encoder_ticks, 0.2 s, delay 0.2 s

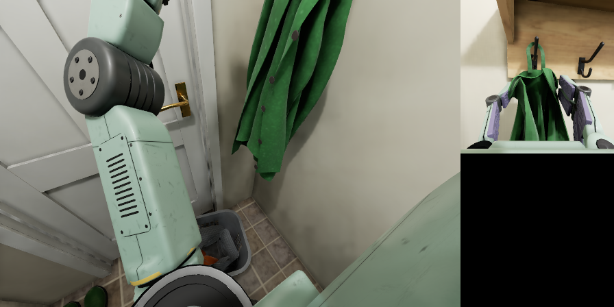R joints -1 124 49 58 45 42 17, 571 -477 1553, -11 -98 18, -99 11 4, 78. Torso joints 594. Head -30 44. Camera 227 -42 1327, 62 -36 -70, -50 -87 0
2035,3455,2607,2709,2561,2522,2236,78,594,1706,2549

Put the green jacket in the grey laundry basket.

2101,3460,2483,2619,2715,2638,2195,70,594,1706,2548
